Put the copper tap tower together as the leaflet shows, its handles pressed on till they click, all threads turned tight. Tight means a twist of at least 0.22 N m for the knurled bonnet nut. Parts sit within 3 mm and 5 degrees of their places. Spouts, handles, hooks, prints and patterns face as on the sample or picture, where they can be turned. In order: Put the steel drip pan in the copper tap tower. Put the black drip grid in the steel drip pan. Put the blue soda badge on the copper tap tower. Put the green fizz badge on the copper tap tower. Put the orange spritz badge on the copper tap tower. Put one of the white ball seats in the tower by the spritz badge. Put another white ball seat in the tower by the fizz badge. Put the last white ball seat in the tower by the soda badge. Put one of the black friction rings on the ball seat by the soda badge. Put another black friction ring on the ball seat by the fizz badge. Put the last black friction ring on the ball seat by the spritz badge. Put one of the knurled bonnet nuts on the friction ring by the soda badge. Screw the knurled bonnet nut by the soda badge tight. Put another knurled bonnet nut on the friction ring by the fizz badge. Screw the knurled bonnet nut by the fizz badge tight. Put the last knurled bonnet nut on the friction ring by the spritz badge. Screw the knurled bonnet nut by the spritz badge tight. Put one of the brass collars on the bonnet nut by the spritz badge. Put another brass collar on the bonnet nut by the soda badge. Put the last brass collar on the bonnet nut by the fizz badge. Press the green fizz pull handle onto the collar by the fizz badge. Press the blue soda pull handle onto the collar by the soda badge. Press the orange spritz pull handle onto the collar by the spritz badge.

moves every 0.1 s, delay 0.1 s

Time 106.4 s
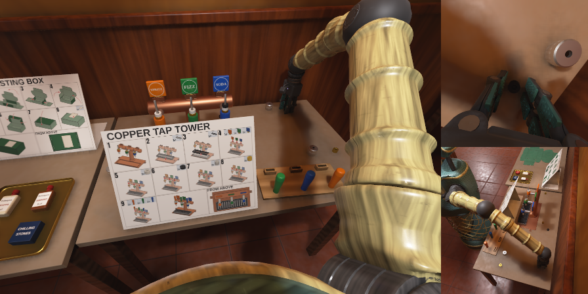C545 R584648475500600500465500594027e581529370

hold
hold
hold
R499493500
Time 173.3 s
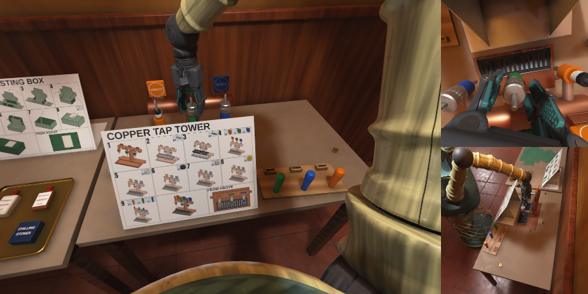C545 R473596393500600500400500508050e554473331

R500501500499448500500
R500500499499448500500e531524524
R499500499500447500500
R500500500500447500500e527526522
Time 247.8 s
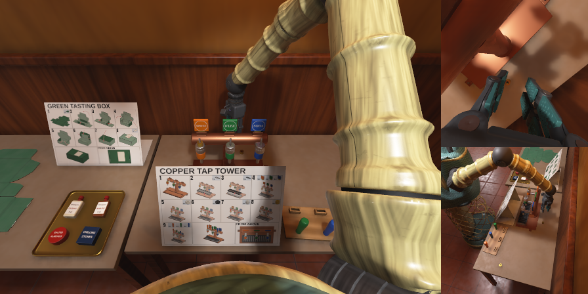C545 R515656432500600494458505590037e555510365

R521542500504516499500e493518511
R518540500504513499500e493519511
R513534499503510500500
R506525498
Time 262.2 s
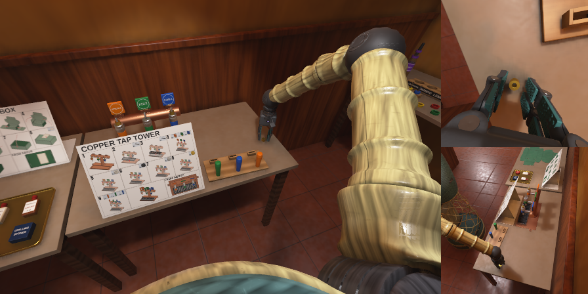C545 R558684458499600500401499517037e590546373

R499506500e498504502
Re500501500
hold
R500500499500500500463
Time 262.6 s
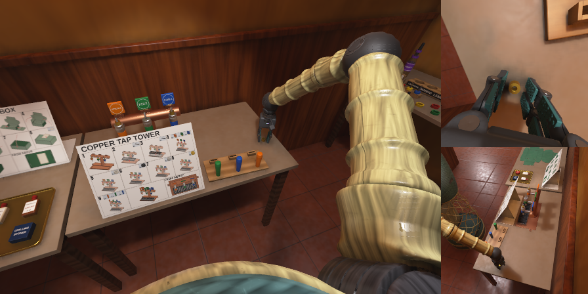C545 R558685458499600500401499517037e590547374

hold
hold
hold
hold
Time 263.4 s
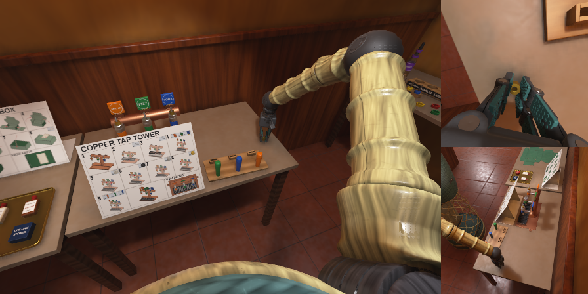C545 R557682458499600500401499517016e590544372

R484462495500498500500
R473460493500497500500
R462462492500496500500
R456466490500496500500
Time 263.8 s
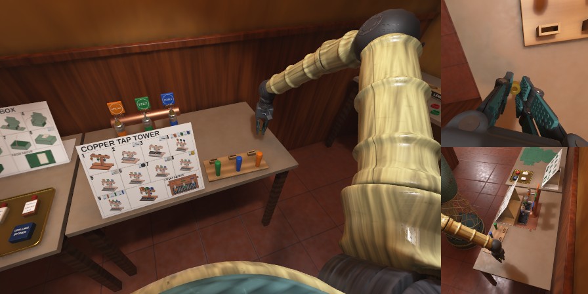C545 R546665456499600501401499512016e588533370

R454468489500495500500e482478497
R454470489500495500500e482480497
R453471490500495500500e480482498
R451472489500495500500
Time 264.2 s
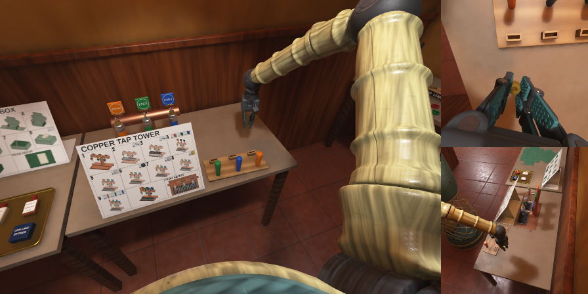C545 R526653451499600501400499505016e579523368

R452472489500495500500
R451472489500495501500
R452473490500495501500e478487498
R452473489500495500500e478489498
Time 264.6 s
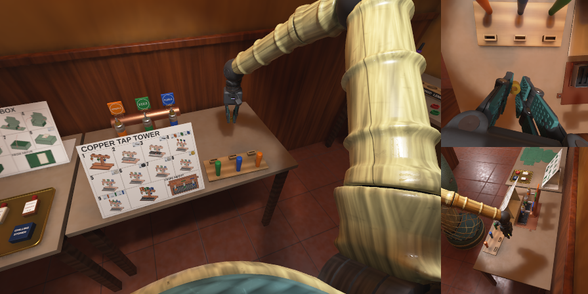C545 R505641446499600501400499497016e569516367

R452474489500494500500
R451473489500494500500
R451473489500495500500
R451474489500495501500e474491497
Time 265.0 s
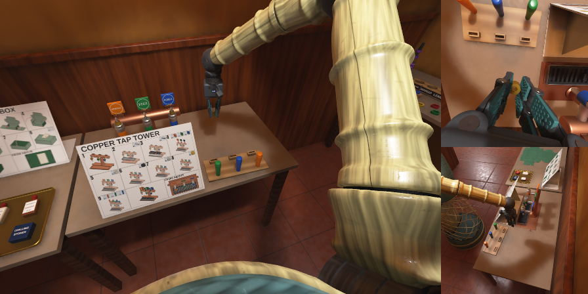C545 R484629441499600501401499489016e557510365

R451476489500495501500e475494498
R450477490500495500500e472495497
R449478489500495500500
R448480489500495500500
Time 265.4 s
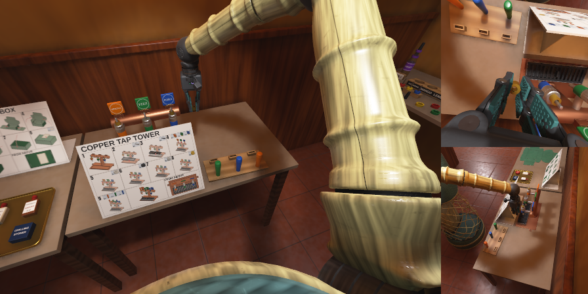C545 R462619436499600501402499481016e544507363

R448482490500494500500
R447486489500494500500e466504499
R447490490500495500500
R446493490500495500500
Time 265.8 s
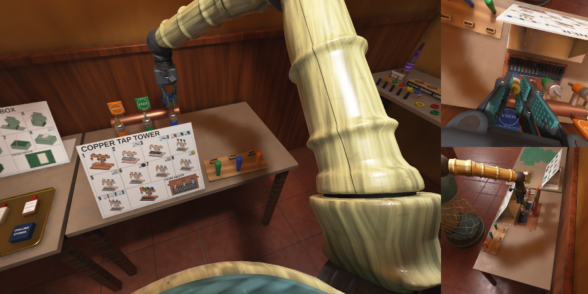C545 R439613431499600500404499473016e528508362

R446495490500494500500
R451501491500495500500e464515500
R460504494500496500500
R476509496
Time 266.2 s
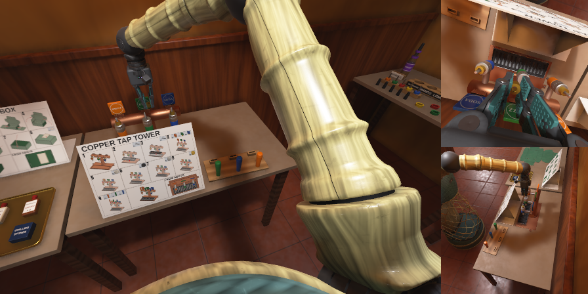C545 R418613428500600500406500466016e512514362

R489510498
R497507499
hold
hold
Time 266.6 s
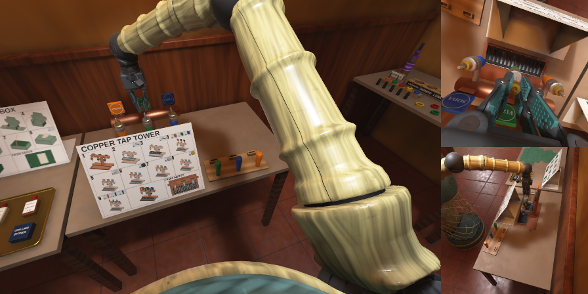C545 R415616427499600500406499466016e509516362

hold
R500502499
R500506499
R500509499
R500510500
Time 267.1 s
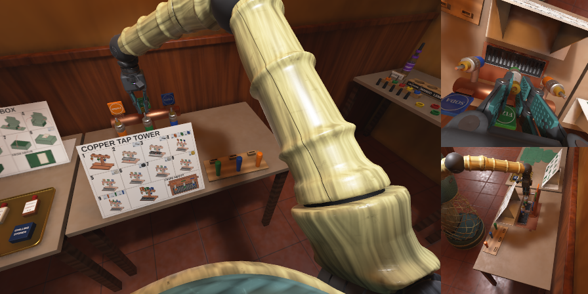C545 R415618427499600500406499466016e508517362

R500514500
R500519500
R500518500
R500512499
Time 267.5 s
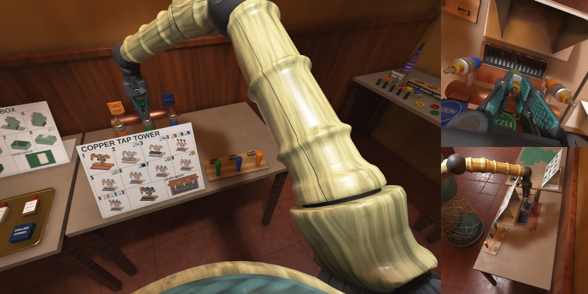C545 R415625427500600500406499466016e507520363

R500505499
hold
hold
R500500500500500500521
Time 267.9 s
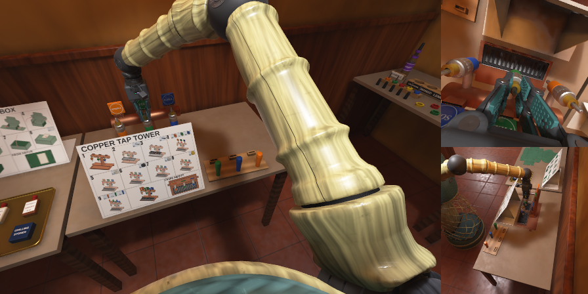C545 R415627427499600500406499466016e507521364

hold
hold
hold
hold
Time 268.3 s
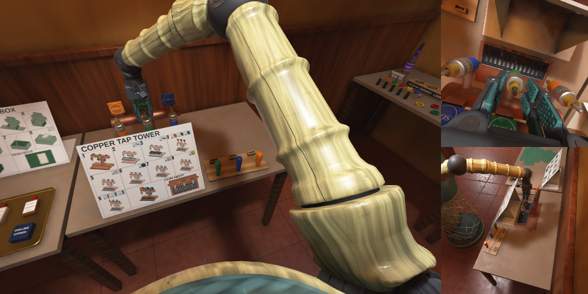C545 R415627427499600500406499466038e507521364

hold
R500488499e504497500
R500476499
R504469498
R509470495500499500500
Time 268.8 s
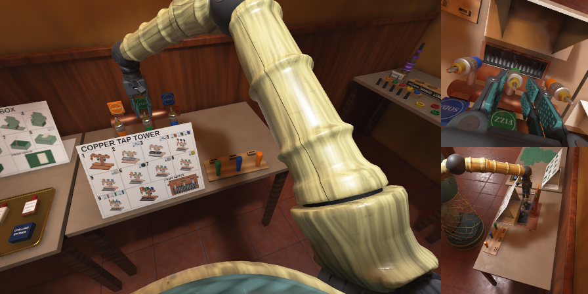C545 R416618426499600500406499466038e509517362

R522477490500496500500
R535484484500495500509
R545491480500494500500e545474495
R549496477500493500500e549477495
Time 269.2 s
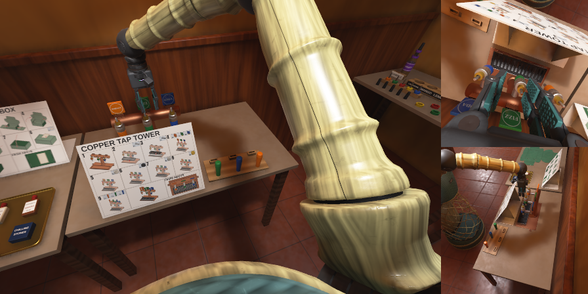C545 R429611421499600501409499459046e523505360

R550500477500493500500e549479494
R550502477500493499500e547482492
R550505477500493499500e546486492
R550509477499492499500
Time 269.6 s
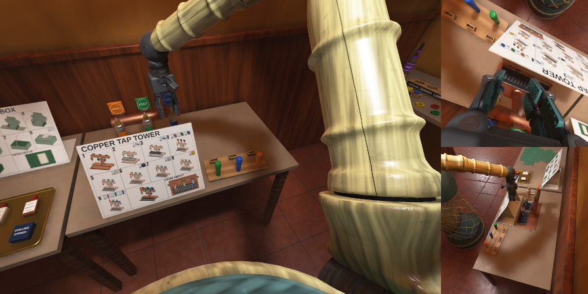C545 R451612411499600502414500450047e545497356

R548514478499492500500
R547520480499493499500
R544527482499493499500e534503499
R540533484499492499500e530508503
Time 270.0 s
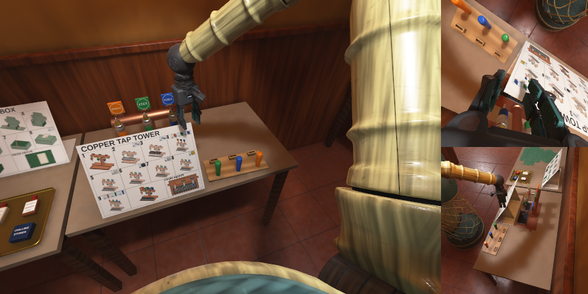C544 R472620403499600501420500440047e562496354

R536538486499493499500e523511505
R533541487499493499500e517513507
R530544488500493499500e513515509
R527545490500494500500
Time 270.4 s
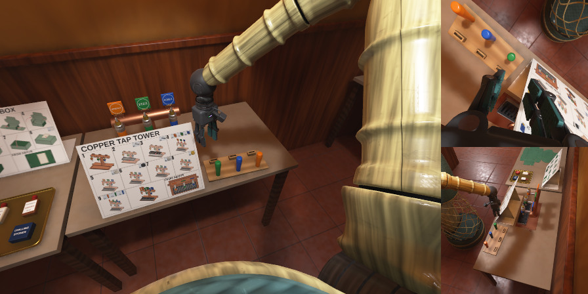C545 R487638397500600501427500432046e570501357

R523544492499495500500
R517540494499496499500e498517512
R509530496e495513510
R503520498e494509507
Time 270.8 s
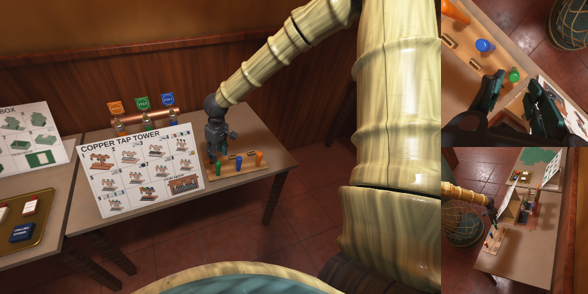C545 R495655394500600499431500428047e570508362

R500508499e496503503
hold
R499499500
hold
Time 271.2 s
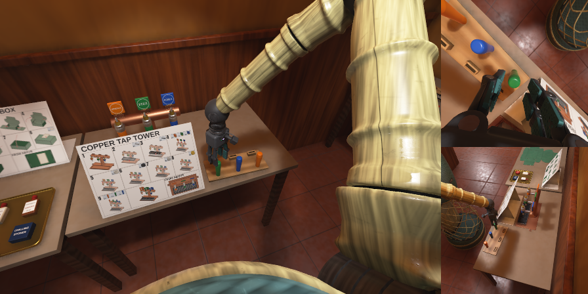C545 R495658394500600500431500428047e569509363

hold
R500500500
hold
R500501500
hold
R500500500
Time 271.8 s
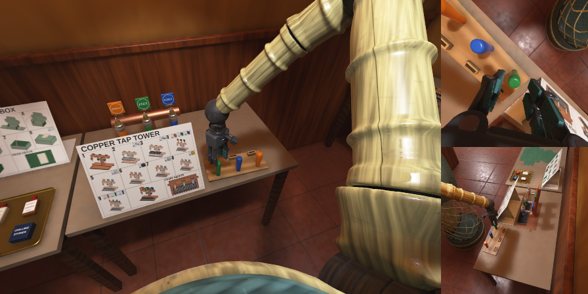C545 R495658394500600500431500428047e569510363

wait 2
R500505500
R500512500
R500517500
R500518500
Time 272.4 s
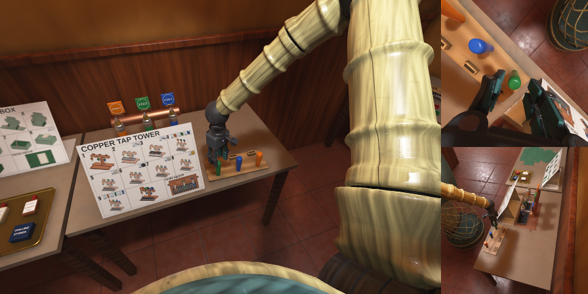C545 R495661395500600500431500428047e566512365

R500518499
R500517499e494510507
R499515500
R499512500
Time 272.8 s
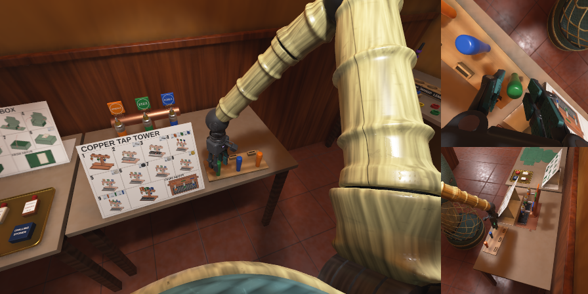C545 R495669394500600499431500428047e563516368

hold
R500501499
hold
R500500500500500500460
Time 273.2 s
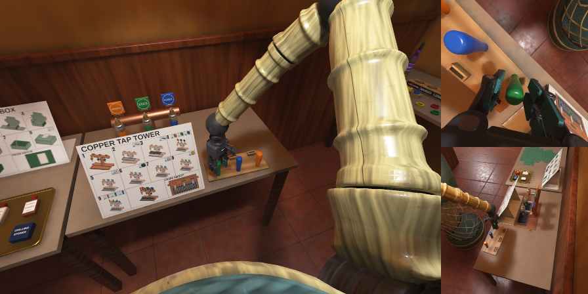C545 R495672394500600500431500428047e562517368

R499500500500500500460
R499499500500500500460
R500499500500500500475
R500500500
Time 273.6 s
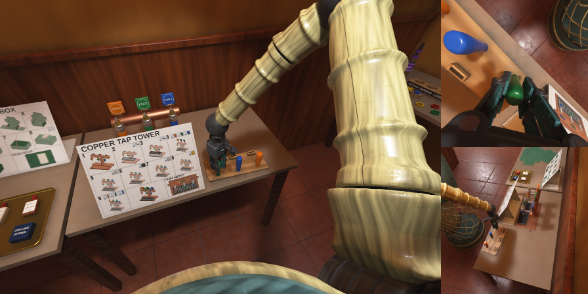C545 R495672394500600500431500428025e562517368

hold
hold
hold
hold
R500492500
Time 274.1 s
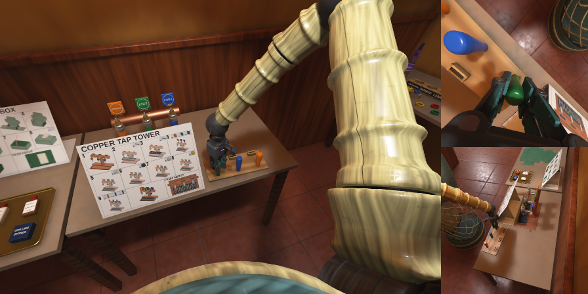C545 R495672394500600500431500428024e562517368

R500483500
R498472499e513487491
R494464499499500499500e514485489
R487457500498501499500e509483488
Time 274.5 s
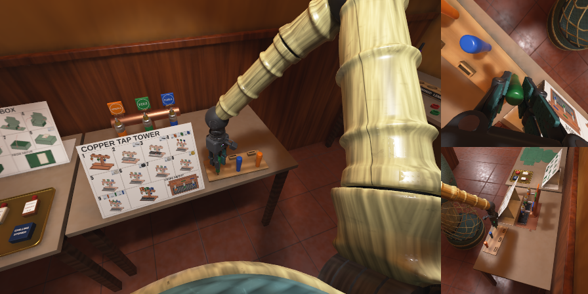C545 R494661395500600499431500428024e566511365

R480453500498501499500e504483488
R475451500497501498500e499483489
R473453501497501498500e494485491
R471454502497501499500e492487492
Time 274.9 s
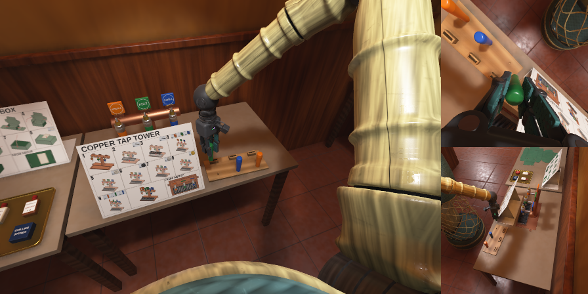C545 R484640395503600496430499429024e567504360

R470455503497502499500e489488493
R468456504e485489494
R466458505498501499500e482490495
R465460508498501499500e479492496
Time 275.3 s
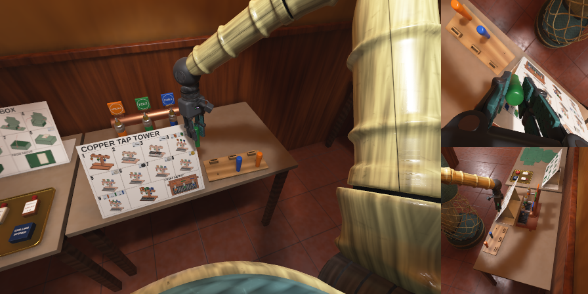C545 R470621396504600492428497430024e560499357

R464462511499502500500e477494498
R461466514e473497499
R459470517501501500500e469500501
R457477521501502500500
